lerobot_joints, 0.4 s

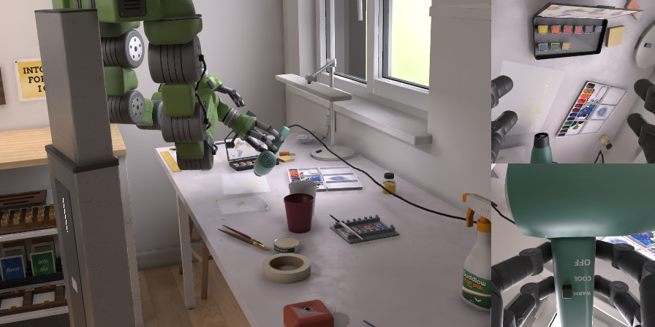R joints -55 15 21 75 70 136 76, 510 52 153, 63 -54 -56, 27 82 -50, 29, tips 18 -22 146, 18 23 146, -18 23 146, -18 -22 146. L joints 37 -4 62 70 149 151 -89, 517 381 208, 43 -27 -86, 89 -3 45, 109, tips 19 63 147, 18 -62 147, -18 -63 146, -18 63 147. Torso joints 652. Base. Camera -527 -1574 649, 48 84 -27, 86 -51 -5
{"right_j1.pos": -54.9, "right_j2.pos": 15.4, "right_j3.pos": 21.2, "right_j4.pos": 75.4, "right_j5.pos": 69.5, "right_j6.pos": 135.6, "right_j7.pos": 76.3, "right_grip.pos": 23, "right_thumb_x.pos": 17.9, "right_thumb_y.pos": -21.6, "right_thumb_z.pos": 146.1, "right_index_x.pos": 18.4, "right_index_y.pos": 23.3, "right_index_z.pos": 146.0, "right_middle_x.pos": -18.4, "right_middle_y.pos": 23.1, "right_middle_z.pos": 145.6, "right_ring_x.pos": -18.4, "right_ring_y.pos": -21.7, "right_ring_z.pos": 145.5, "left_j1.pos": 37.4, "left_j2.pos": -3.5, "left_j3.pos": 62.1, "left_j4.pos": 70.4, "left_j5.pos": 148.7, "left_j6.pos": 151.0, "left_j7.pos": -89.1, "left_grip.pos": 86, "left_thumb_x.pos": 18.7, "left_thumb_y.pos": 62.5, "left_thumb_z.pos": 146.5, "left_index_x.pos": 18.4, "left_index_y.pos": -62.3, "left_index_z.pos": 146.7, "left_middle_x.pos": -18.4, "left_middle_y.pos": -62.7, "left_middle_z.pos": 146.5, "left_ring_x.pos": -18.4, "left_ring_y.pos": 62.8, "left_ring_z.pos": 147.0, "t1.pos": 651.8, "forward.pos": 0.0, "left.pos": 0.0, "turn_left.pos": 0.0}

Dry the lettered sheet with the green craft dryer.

{"right_j1.pos": -54.9, "right_j2.pos": 14.8, "right_j3.pos": 21.6, "right_j4.pos": 76.1, "right_j5.pos": 69.3, "right_j6.pos": 135.8, "right_j7.pos": 75.7, "right_grip.pos": 11, "right_thumb_x.pos": 17.8, "right_thumb_y.pos": 10.4, "right_thumb_z.pos": 130.2, "right_index_x.pos": 19.4, "right_index_y.pos": -23.8, "right_index_z.pos": 117.9, "right_middle_x.pos": -17.4, "right_middle_y.pos": -23.9, "right_middle_z.pos": 116.5, "right_ring_x.pos": -17.4, "right_ring_y.pos": 23.3, "right_ring_z.pos": 116.5, "left_j1.pos": 37.4, "left_j2.pos": -3.6, "left_j3.pos": 62.1, "left_j4.pos": 70.4, "left_j5.pos": 148.7, "left_j6.pos": 151.0, "left_j7.pos": -89.1, "left_grip.pos": 86, "left_thumb_x.pos": 18.6, "left_thumb_y.pos": 62.7, "left_thumb_z.pos": 146.5, "left_index_x.pos": 18.4, "left_index_y.pos": -62.7, "left_index_z.pos": 146.7, "left_middle_x.pos": -18.4, "left_middle_y.pos": -62.6, "left_middle_z.pos": 146.2, "left_ring_x.pos": -18.4, "left_ring_y.pos": 63.1, "left_ring_z.pos": 146.9, "t1.pos": 651.9, "forward.pos": -0.2, "left.pos": -0.2, "turn_left.pos": 0.0}
